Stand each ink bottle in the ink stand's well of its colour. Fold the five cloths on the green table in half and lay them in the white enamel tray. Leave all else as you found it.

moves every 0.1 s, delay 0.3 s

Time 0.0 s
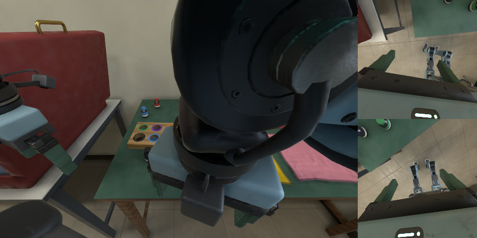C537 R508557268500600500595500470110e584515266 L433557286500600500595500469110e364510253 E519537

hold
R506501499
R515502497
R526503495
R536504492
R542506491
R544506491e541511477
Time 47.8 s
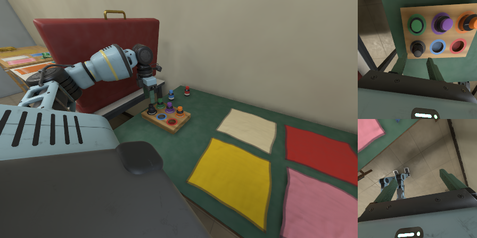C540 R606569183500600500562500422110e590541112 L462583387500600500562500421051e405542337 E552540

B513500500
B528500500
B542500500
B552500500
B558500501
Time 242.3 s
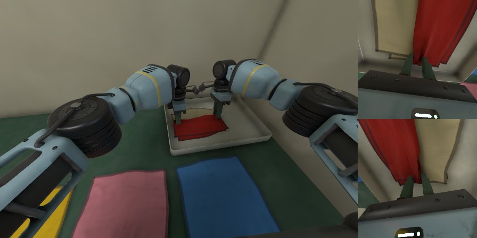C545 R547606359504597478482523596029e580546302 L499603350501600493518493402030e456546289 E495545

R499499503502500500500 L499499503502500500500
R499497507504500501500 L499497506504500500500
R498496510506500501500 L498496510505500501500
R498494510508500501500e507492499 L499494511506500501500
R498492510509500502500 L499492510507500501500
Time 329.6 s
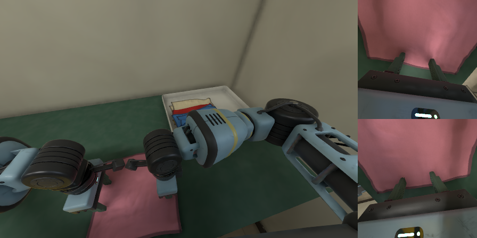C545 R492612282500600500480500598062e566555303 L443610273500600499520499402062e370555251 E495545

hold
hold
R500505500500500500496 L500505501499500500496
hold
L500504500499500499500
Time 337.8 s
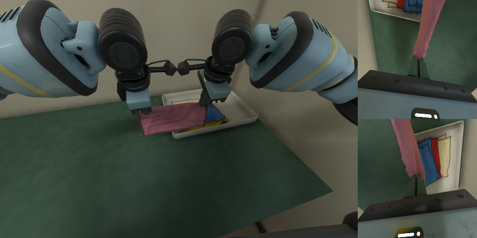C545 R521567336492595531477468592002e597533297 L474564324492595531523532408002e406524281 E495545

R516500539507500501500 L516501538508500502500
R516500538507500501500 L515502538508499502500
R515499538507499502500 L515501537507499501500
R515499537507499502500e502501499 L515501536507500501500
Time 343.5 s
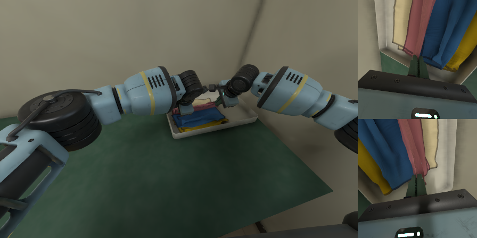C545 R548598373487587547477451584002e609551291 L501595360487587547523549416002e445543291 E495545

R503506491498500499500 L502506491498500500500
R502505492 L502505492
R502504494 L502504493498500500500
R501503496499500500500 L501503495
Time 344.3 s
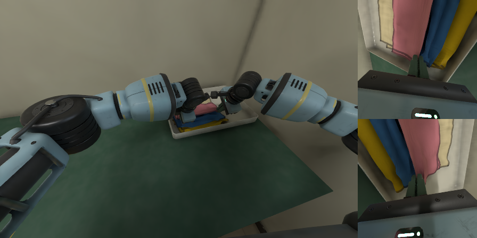C545 R550603366488590543476456586002e613553288 L503600353488590542524544413002e443546291 E495545

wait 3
R500501499 L500501499
R501503499 L500503499501500500500
R501503499501500500500 L500503499
R500503499 L500503499
hold
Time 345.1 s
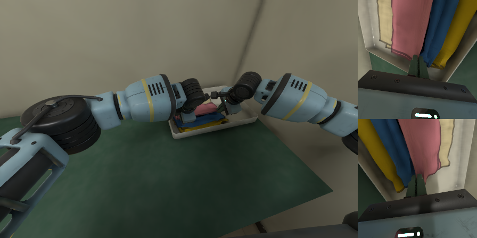C545 R550603365488590543476456586002e613553288 L503601352488590543524544413002e443546291 E495545

L500501500501500500500
R501500500
hold
hold
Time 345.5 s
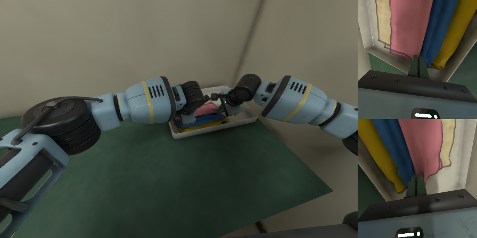C545 R550604365488589543476455586002e613553288 L503602352488589543524545414002e443547291 E495545

R500500500
R500500500500500500513 L499500500500500500513
hold
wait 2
R500500500500500500513 L501500499500500500513
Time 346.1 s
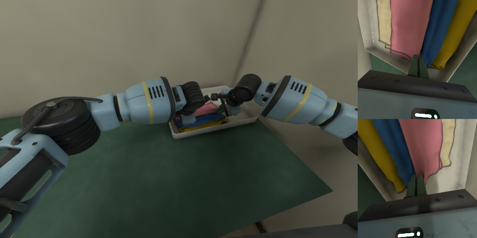C545 R550604365487589543476455586006e614553288 L503602352488589544524546414005e443547291 E495545

R500499499 L501499499
R500498499 L501497499
R501495498 L501494498
R501492497 L501493497499500500500
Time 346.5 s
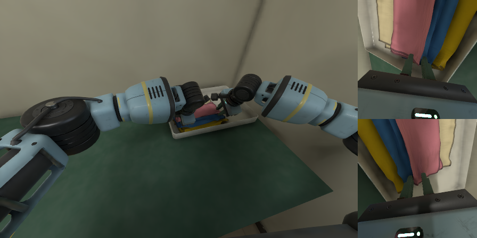C545 R551604365487589543476455586028e614553288 L503602352488589544524546414028e443547291 E495545

R501490496499500500500 L501491496
R501489495 L501488496498500500500
R500487495498500499500e500491501 L500486495497499500500
R500485495497500499500e499489502 L500485495497500499500
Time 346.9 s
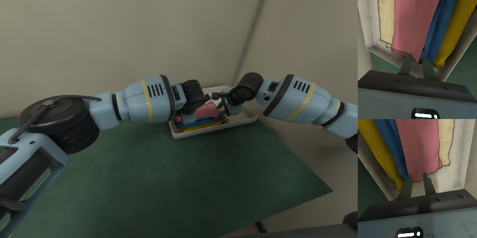C545 R551602364487589543476455586028e614553287 L504600351488589544524545414028e442546291 E495545

R499483493495500499500e498488503 L499484494496500499500
R497482491494500498500 L497482492494500499500e496489500
R495480491493500498500 L497479491493500498500e496487500
R495479490493500498500 L495478490493500498500e495488500
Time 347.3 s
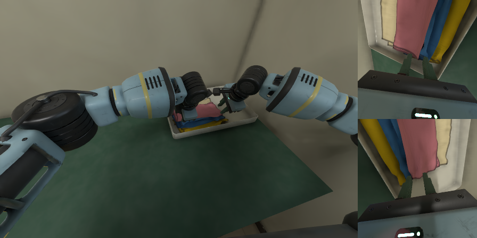C545 R551597362488590541476457587028e615549287 L504595349488590541524543413028e442543291 E495545

R496479490493500498500 L495479490493500498500e493491499
R496481491493500498500 L496481491493500498500e495492499
R497486493494500499500 L497486494494500499500e498493499
R498491495496500499500 L498491496496500499500
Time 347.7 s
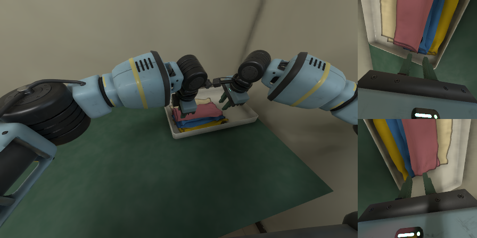C545 R550588358491594532475467591028e612544289 L503585345491594532525533409028e440538291 E495545

R499495498 L499496498
hold
hold
hold
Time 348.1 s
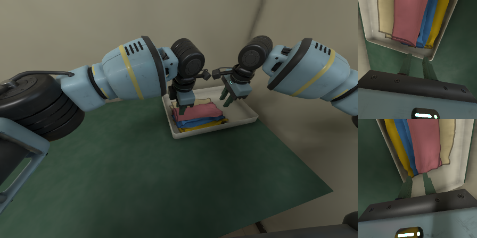C545 R548581355493597524474476593028e610540291 L501578342494597524526524406028e439535291 E495545

hold
R499500498 L498500498
R498499495500500500540 L495499495500500500540
R497498491499501500540 L490498491499500500540
R496497487499501500540 L486497488499501500540
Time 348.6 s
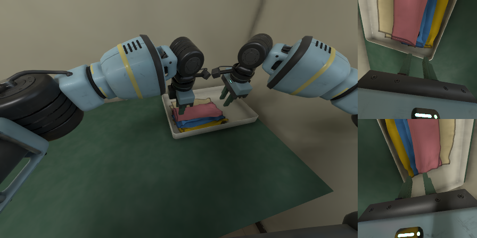C545 R548581355494597523474476594028e609540291 L501578342494597523526524406028e438535291 E495545

R494496482499501500540 L481496484499502500540
R493496478499502500540 L478494480499502500540
R493495476498502499535 L475494478498502500532
R493495476498502499500 L474495478
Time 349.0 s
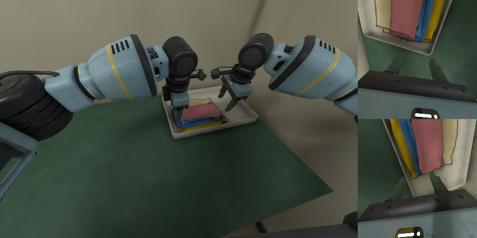C545 R547580350494597523475477594068e610540291 L496577337494597523525523406071e433535290 E495545

R492495476498502500500 L475495478498501499500e470496492
R492495476 L475494477498502499500
R492494476498501500500 L474494477498502500500
R492495476498502499500 L474495477498502500500
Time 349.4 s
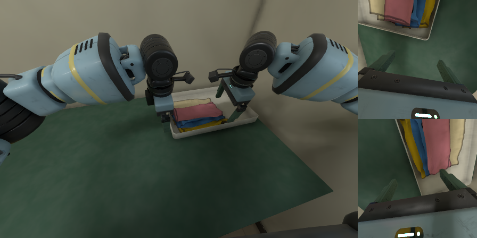C545 R544578339495598521478479595110e612539290 L485575327495598521522522405110e419535288 E495545

R492495476498502499500 L475494478498502500500
R492495476498502500500 L475495478498502500500
R493495476498502500500 L475495477498502500500
R492495476498502500500 L475494477498502500500
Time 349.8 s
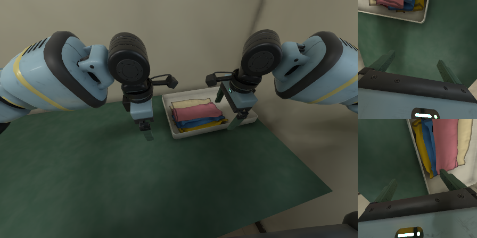C545 R540575329496598519481481596110e612538289 L474573317496598519520519404110e406535283 E495545

R492495476e497493501 L474494478
R492495476499502500500 L474495478499502500500e475494481
R493495476498502500500 L475494478498502500500e473488478
R493496477498502499500 L476494479498502500500
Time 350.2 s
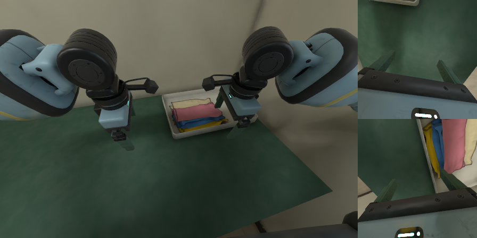C545 R537573318497599517483483597110e612537290 L463570307497599517517517403110e394535277 E495545

R494496481 L480496482e481493480
R495497485499501500500 L484498486499501500500
R497497490 L489497490499501500500
R498499494499500500500 L494498494
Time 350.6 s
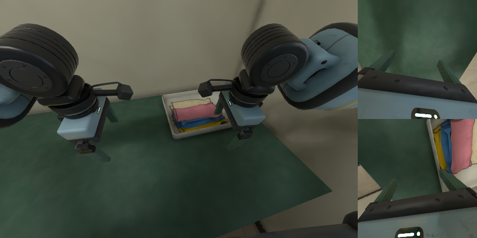C545 R534571308498599515486485598110e610534290 L452568297498599515514515402110e383532268 E495545

R499500497 L497500498499500500500
L499500500
hold
hold
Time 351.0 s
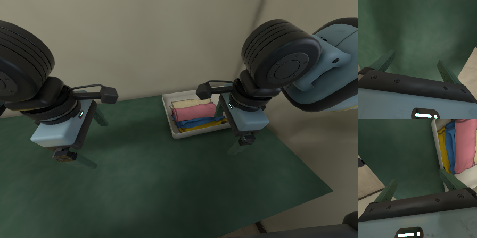C545 R533570304498599514487485598110e609533291 L448567293498599514513515402110e378531262 E495545

E508497
E530489
E562477
E595464
E620455
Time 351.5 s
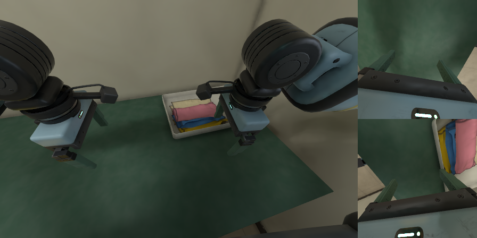C545 R533570304498599514487486598110e609533290 L448567294498599514512514402110e378531263 E495545

E632450
E628451
E610458
E580470
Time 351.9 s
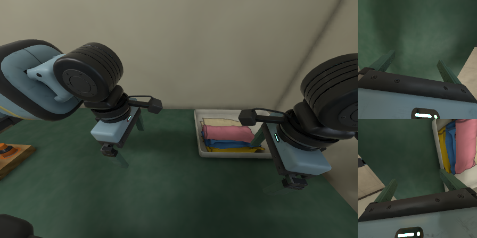C537 R557572287503599514522486597110e624536248 L474570306503599514478514403110e397534301 E515537

hold
hold
hold
hold
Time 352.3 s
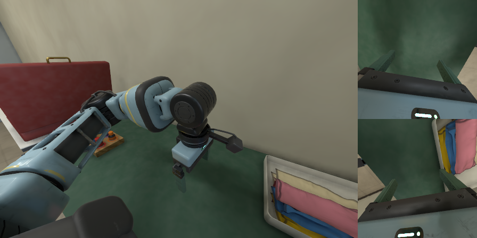C526 R579577252509599511566486574110e619540185 L515574309509599510434514426110e446538341 E544526

hold
hold
hold
hold
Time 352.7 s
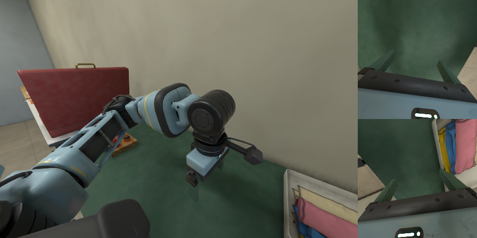C525 R580577246510599510570486570110e616541177 L521575308510599510429514430110e454539345 E548525

hold
hold
hold
hold
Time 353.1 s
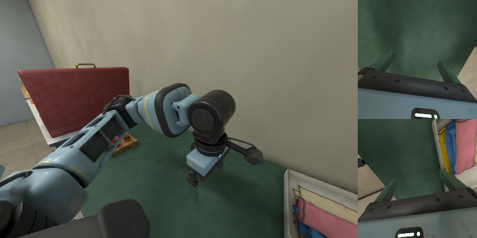C525 R580578246510599510570486569110e616541177 L521575308510599510429514431110e454539345 E548525

hold
hold
hold
hold
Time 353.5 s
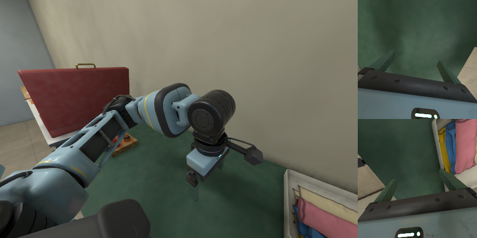C525 R580577246510599510570486569110e616541177 L521575308510599510429514431110e454539345 E548525

done
